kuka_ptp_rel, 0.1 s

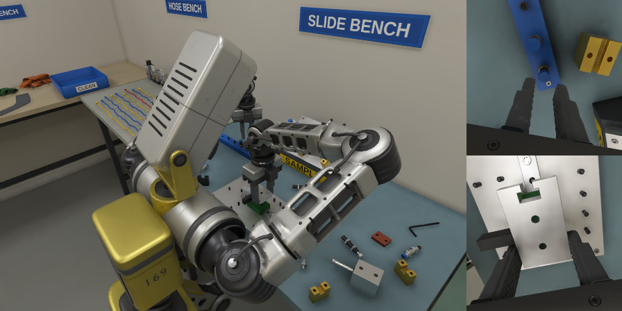R joints 120 13 -102 113 -64 75 3, 308 13 85, 0 0 -100, 100 2 0, 49. L joints 101 51 -89 84 -84 100 -85, 495 299 96, 0 0 -100, 88 -48 0, 22. Torso joints 323. Base. Camera -136 -461 659, 49 67 -55, 78 -62 -6

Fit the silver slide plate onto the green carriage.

R: PTP_REL {A1 -0.10, A2 -0.08, A3 -0.10, A4 0.10, A5 -0.16, A6 -0.16, A7 0.14}
R: GRIP(39.2)
